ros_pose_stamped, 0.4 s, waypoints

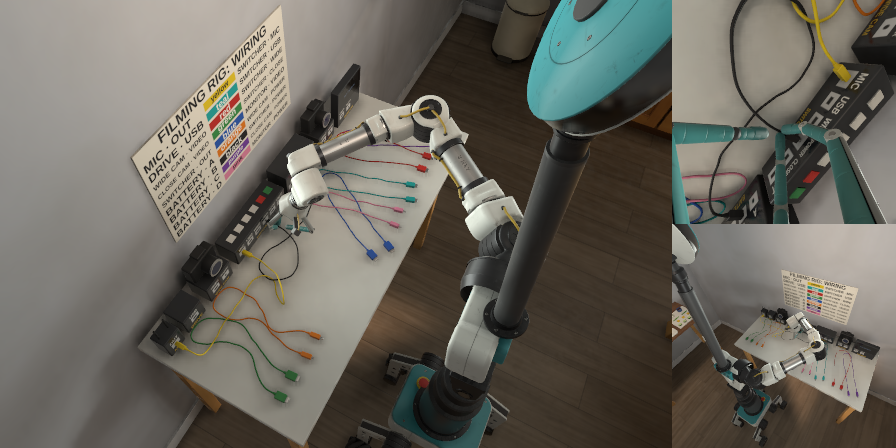R 690 -145 47, 43 3 -90, 90 7 43, 15, tips 0 -29 167, 6 -2 199, -6 -3 198. Base. Camera 146 500 1367, 25 -47 -85, -88 -47 0
pose: {position: {x: 0.6898, y: -0.1450, z: 0.0469}, orientation: {x: 0.661, y: 0.717, z: 0.162, w: 0.152}}
gripper: {position: 0.0154}
thumb: {thumb_x: 0.0000, thumb_y: -0.0287, thumb_z: 0.1673}
index: {index_x: 0.0065, index_y: -0.0019, index_z: 0.1987}
middle: {middle_x: -0.0061, middle_y: -0.0034, middle_z: 0.1982}
base: {forward: 0.0000, left: 0.0000, turn_left: 0.000}

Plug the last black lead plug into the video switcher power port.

pose: {position: {x: 0.7037, y: -0.1442, z: 0.0477}, orientation: {x: 0.661, y: 0.717, z: 0.162, w: 0.152}}
gripper: {position: 0.0282}
thumb: {thumb_x: 0.0000, thumb_y: -0.0287, thumb_z: 0.1672}
index: {index_x: -0.0164, index_y: -0.0026, index_z: 0.1903}
middle: {middle_x: 0.0162, middle_y: -0.0026, middle_z: 0.1902}
base: {forward: 0.0000, left: 0.0001, turn_left: 0.000}
